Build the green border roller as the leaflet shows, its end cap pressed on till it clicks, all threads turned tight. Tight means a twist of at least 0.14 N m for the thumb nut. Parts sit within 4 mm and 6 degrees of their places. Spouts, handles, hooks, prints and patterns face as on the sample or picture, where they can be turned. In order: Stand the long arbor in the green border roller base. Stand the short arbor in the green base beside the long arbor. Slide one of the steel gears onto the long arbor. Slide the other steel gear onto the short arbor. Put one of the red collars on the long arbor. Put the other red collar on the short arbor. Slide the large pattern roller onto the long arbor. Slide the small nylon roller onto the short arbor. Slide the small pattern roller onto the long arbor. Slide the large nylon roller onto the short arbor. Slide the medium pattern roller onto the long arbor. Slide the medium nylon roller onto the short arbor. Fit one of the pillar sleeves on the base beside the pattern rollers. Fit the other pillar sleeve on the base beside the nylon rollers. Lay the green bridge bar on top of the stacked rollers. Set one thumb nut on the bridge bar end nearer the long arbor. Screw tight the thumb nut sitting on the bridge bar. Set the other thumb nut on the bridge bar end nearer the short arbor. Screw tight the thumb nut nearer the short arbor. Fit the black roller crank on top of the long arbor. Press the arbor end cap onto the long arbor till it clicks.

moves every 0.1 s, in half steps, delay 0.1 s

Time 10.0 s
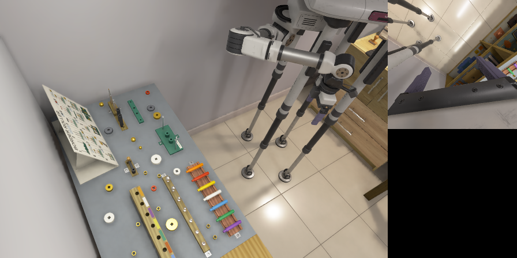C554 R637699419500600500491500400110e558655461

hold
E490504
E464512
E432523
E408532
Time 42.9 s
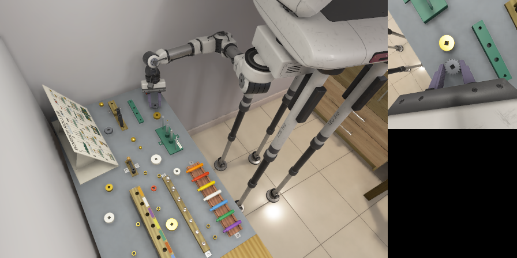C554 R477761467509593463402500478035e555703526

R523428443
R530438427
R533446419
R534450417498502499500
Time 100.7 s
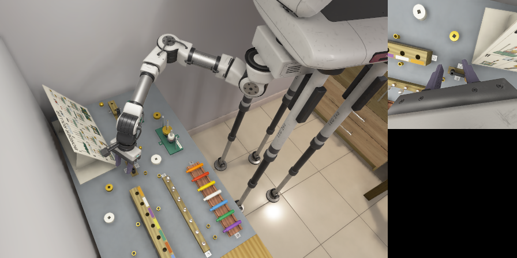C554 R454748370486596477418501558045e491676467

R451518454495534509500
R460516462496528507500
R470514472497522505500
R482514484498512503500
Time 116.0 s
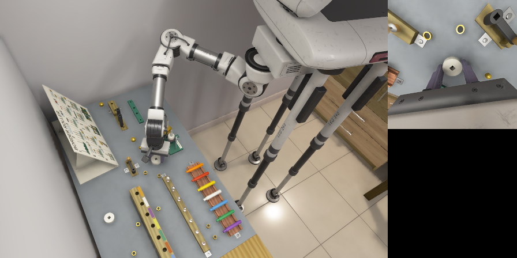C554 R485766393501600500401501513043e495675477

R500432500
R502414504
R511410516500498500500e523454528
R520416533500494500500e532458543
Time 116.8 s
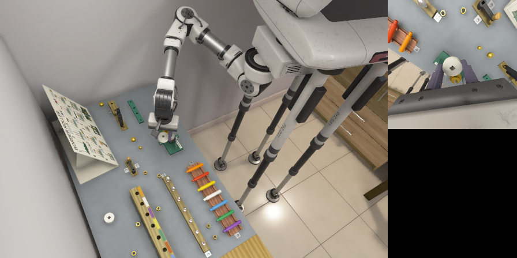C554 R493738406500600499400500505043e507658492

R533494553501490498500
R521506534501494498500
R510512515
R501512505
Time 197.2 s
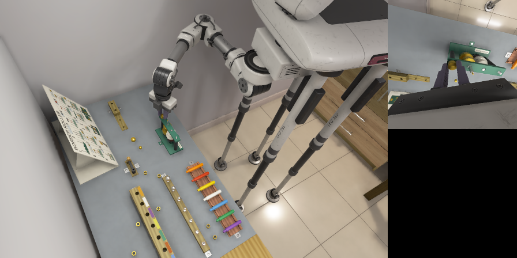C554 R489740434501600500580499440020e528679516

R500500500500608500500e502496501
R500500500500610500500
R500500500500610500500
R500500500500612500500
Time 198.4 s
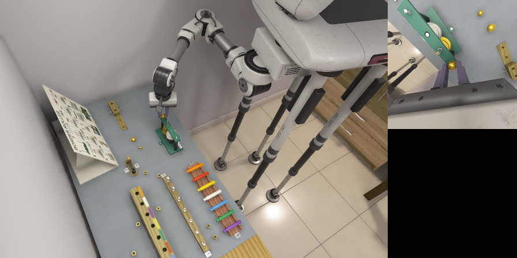C554 R490741435501600500400501498020e528673516

R498500499500612500500
R498500499500612500500
R498500499500610500500
R497500498500610500500
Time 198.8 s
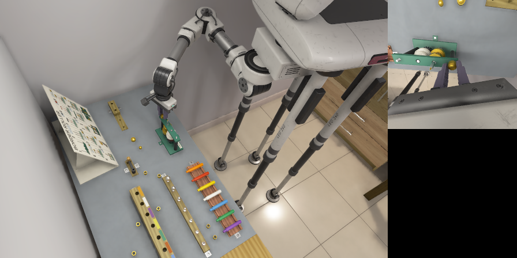C554 R490741435501600500439501579020e528670516

R497500498500612500500
R497500498500612500500
R497500498500612500500
R498500499500612500500e500486496
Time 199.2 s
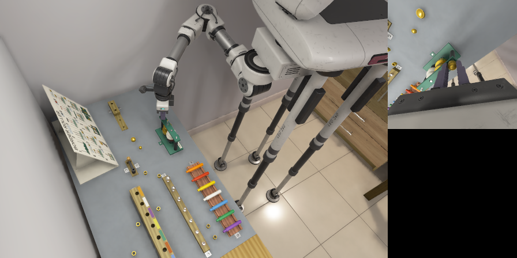C554 R490741434501600499518500598020e528666515

R498500499502610501500
R498500499502610501500
R498500499500612500500e499486495
R497500501500612500500
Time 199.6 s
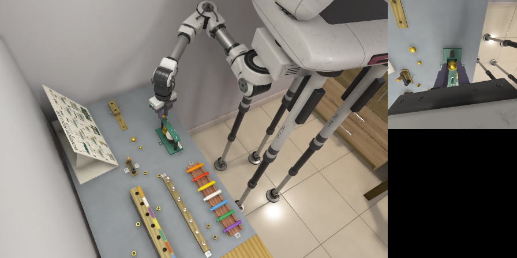C554 R490741434501600499585500552020e529663514

R497500501500610500500
R498500499500604500500
R498500499500566500500
hold
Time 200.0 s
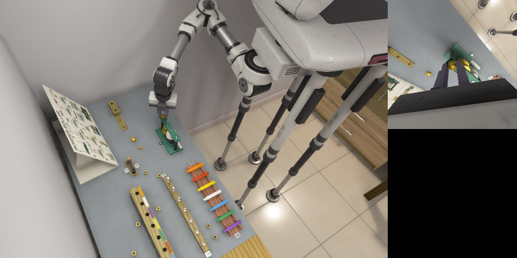C554 R490741434500600500599500486020e529659513

hold
R498500499500500500500
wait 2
R498500499500498500510
R498500499500498500506
hold
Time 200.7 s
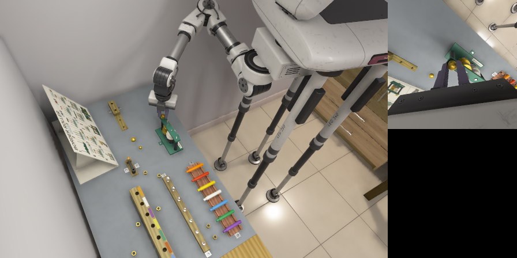C554 R490741434500600500599500484020e529659513

hold
R501500503500492500500
R501500503500454500500
R500500500500412500500e499522506
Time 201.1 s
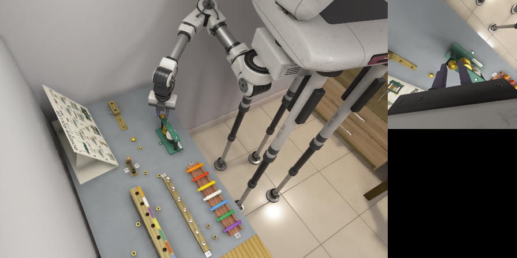C554 R489741434500600500599500487026e529659513

R500500500500392500500
R500500500500390500500
R500500500500388500500
R500500500500388500500
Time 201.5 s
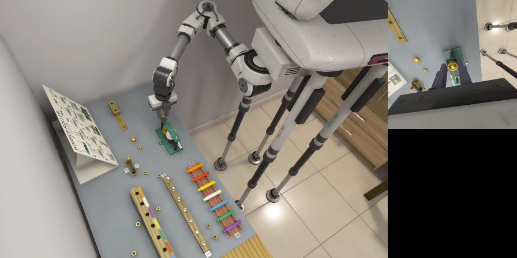C554 R489741434501600499576500565026e528664514

R500500500500390500500
R500500500500390500500e498520503
R500500500500388500500
R500500500499388502500
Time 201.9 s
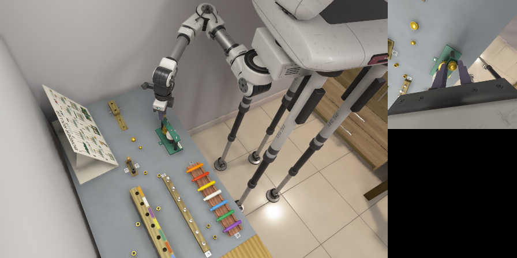C554 R489741434501600500503500600026e528668515

R500500500499388502500
R500500500500388500500
R500500500500390500500e497518501
R500500500500390500500
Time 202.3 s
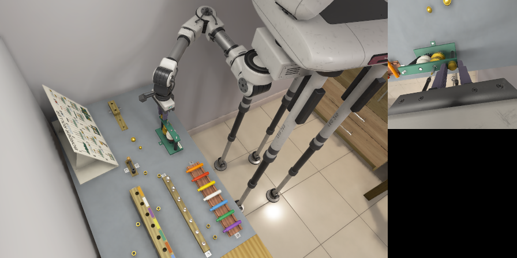C554 R489741434501600500435501576026e528670515

R500500500500388500500
R500500500500388500500
R500500500500390500500
R500500500500390500500
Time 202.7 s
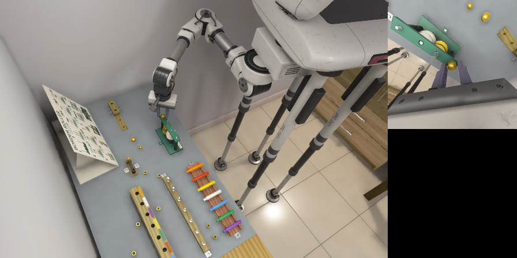C554 R489741434501600500400501502026e528673516

R500500500500388500500e499518502
R500500500500388500500
R500500500500388500500
R500500500500390500500
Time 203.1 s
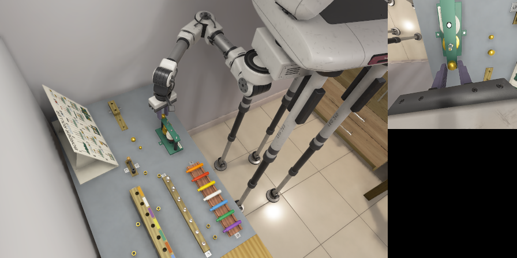C554 R489741434501600500431500427026e528676516

R500500500500390500500
R500500500500388500500
R500500500500388500500
R500500500500390500500e498514499
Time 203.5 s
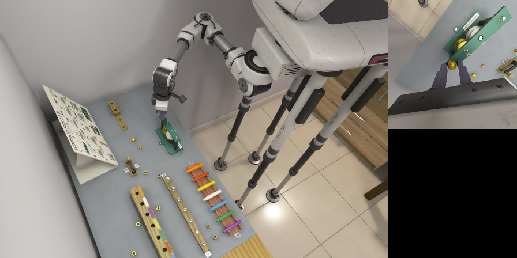C554 R489741434500600500508500400026e528677516

R500500500500390500500
R500500500500396500500
R500500500500434500500
hold
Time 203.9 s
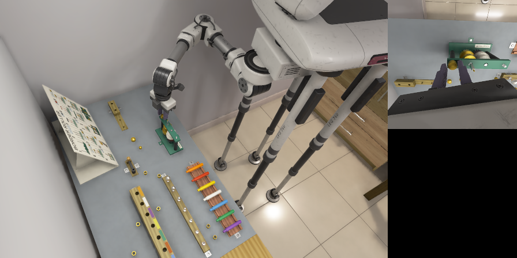C554 R489741434501600500582499442026e528679516

hold
R500500500500500500474
hold
hold
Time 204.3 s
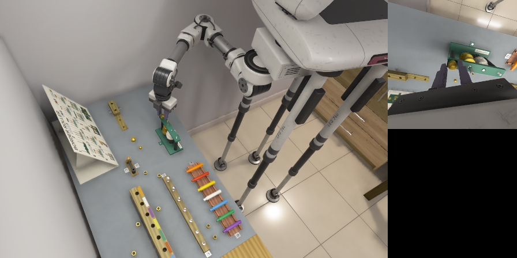C554 R489741434501600500584499446025e528679516

hold
R500500500500508500500
R500500500500546500500
R500500500500588500500
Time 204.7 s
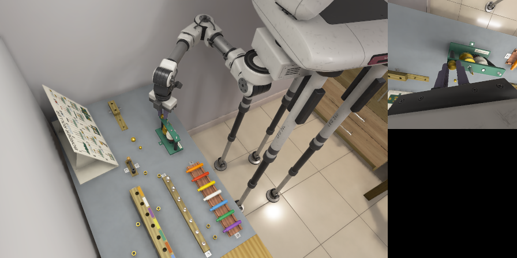C554 R489741434501600499580499440019e528679516

R500500500500606500500
R500500500500610500500
R500500500500610500500e500496500
R500500500500610500500
